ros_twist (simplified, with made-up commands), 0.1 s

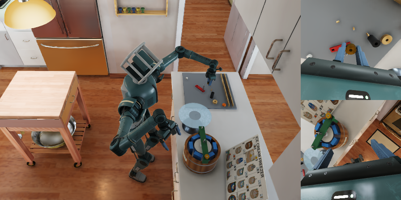R 390 -380 372, 42 0 -91, -32 -94 -15, 110. L 483 477 114, 0 0 -100, 46 -89 0, 29. Base. Camera 531 -1117 1507, -24 64 -73, 94 35 0

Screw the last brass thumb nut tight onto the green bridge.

right_twist: {linear: {x: 0.000, y: 0.000, z: 0.000}, angular: {x: 0.00, y: 0.00, z: 0.00}}
right_gripper: {position: 0.110}
left_twist: {linear: {x: 0.027, y: -0.224, z: 0.091}, angular: {x: -0.01, y: 0.04, z: 0.44}}
left_gripper: {position: 0.019}
cmd_vel: {linear: {x: 0.000, y: 0.000}, angular: {z: 0.00}}
